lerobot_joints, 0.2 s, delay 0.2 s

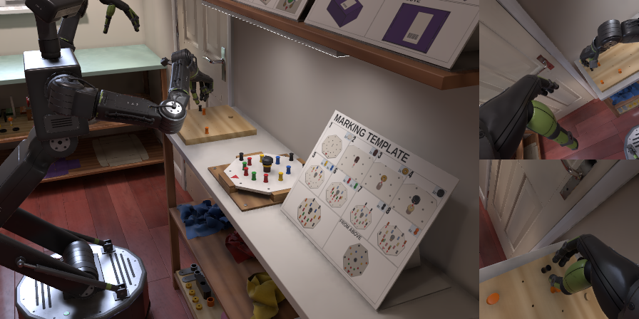R joints 72 13 -59 90 50 -80 29, 548 47 73, 7 3 -100, 81 58 7, 22, tips 15 28 124, 24 65 125, 6 65 125, -10 40 66, -22 39 60. L joints 147 50 -79 119 114 -106 73, 288 177 343, 0 0 -100, -100 0 0, 96, tips 15 12 123, 21 -106 124, 4 -106 125, -13 -107 122, -28 -104 102. Torso joints 326. Base. Camera -25 -1737 685, 35 84 -42, 92 -38 0
{"right_j1.pos": 72.2, "right_j2.pos": 13.1, "right_j3.pos": -58.5, "right_j4.pos": 90.5, "right_j5.pos": 49.5, "right_j6.pos": -80.4, "right_j7.pos": 28.7, "right_grip.pos": 23, "right_thumb_x.pos": 15.1, "right_thumb_y.pos": 28.4, "right_thumb_z.pos": 124.3, "right_index_x.pos": 23.8, "right_index_y.pos": 65.0, "right_index_z.pos": 125.2, "right_middle_x.pos": 6.5, "right_middle_y.pos": 65.4, "right_middle_z.pos": 125.2, "right_ring_x.pos": -9.6, "right_ring_y.pos": 39.8, "right_ring_z.pos": 65.8, "right_little_x.pos": -21.5, "right_little_y.pos": 38.7, "right_little_z.pos": 59.5, "left_j1.pos": 146.6, "left_j2.pos": 50.5, "left_j3.pos": -78.9, "left_j4.pos": 118.5, "left_j5.pos": 114.3, "left_j6.pos": -106.4, "left_j7.pos": 72.8, "left_grip.pos": 100, "left_thumb_x.pos": 15.0, "left_thumb_y.pos": 12.0, "left_thumb_z.pos": 123.1, "left_index_x.pos": 21.1, "left_index_y.pos": -105.6, "left_index_z.pos": 124.2, "left_middle_x.pos": 4.0, "left_middle_y.pos": -106.2, "left_middle_z.pos": 125.3, "left_ring_x.pos": -12.6, "left_ring_y.pos": -106.9, "left_ring_z.pos": 121.5, "left_little_x.pos": -28.1, "left_little_y.pos": -104.4, "left_little_z.pos": 102.2, "t1.pos": 325.7, "forward.pos": 0.0, "left.pos": 0.0, "turn_left.pos": 0.0}

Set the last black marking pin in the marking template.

{"right_j1.pos": 71.2, "right_j2.pos": 11.6, "right_j3.pos": -59.3, "right_j4.pos": 89.2, "right_j5.pos": 48.2, "right_j6.pos": -78.7, "right_j7.pos": 28.7, "right_grip.pos": 23, "right_thumb_x.pos": 14.8, "right_thumb_y.pos": 28.6, "right_thumb_z.pos": 124.0, "right_index_x.pos": 23.8, "right_index_y.pos": 65.0, "right_index_z.pos": 125.1, "right_middle_x.pos": 6.5, "right_middle_y.pos": 65.9, "right_middle_z.pos": 125.1, "right_ring_x.pos": -9.7, "right_ring_y.pos": 40.1, "right_ring_z.pos": 66.2, "right_little_x.pos": -21.3, "right_little_y.pos": 38.8, "right_little_z.pos": 59.6, "left_j1.pos": 146.6, "left_j2.pos": 50.5, "left_j3.pos": -78.9, "left_j4.pos": 118.6, "left_j5.pos": 114.3, "left_j6.pos": -106.3, "left_j7.pos": 72.8, "left_grip.pos": 100, "left_thumb_x.pos": 15.0, "left_thumb_y.pos": 11.9, "left_thumb_z.pos": 123.1, "left_index_x.pos": 21.1, "left_index_y.pos": -105.6, "left_index_z.pos": 124.2, "left_middle_x.pos": 4.0, "left_middle_y.pos": -106.2, "left_middle_z.pos": 125.3, "left_ring_x.pos": -12.6, "left_ring_y.pos": -106.9, "left_ring_z.pos": 121.5, "left_little_x.pos": -28.2, "left_little_y.pos": -104.3, "left_little_z.pos": 102.2, "t1.pos": 325.7, "forward.pos": 0.0, "left.pos": 0.0, "turn_left.pos": 0.0}
